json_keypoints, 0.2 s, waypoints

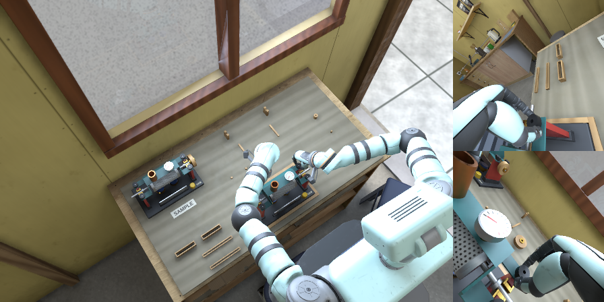R 441 -129 152, 1 0 -100, 99 15 1, 9, tips 12 24 104, 13 53 105, 6 38 52. L 442 88 151, 0 0 -100, 62 -79 0, 8, tips 11 -25 104, 13 -53 105, 6 -38 53. Base. Camera 50 435 1609, 37 -22 -90, -56 -83 -3
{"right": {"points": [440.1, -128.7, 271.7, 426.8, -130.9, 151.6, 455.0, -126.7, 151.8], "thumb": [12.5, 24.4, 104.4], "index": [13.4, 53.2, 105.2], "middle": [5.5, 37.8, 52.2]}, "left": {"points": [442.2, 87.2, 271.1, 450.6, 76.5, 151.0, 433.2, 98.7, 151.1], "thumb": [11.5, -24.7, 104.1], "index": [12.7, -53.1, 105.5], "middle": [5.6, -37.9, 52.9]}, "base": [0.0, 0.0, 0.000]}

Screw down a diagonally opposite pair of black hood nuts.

{"right": {"points": [440.4, -128.6, 272.1, 431.2, -130.4, 152.1, 450.8, -126.8, 152.2], "thumb": [13.0, 25.8, 103.9], "index": [13.4, 51.7, 104.7], "middle": [5.5, 37.9, 52.1]}, "left": {"points": [442.2, 87.3, 271.5, 448.7, 80.0, 151.5, 435.9, 95.4, 151.5], "thumb": [12.0, -26.1, 103.6], "index": [13.2, -51.2, 105.0]}, "base": [0.0, -0.1, 0.000]}
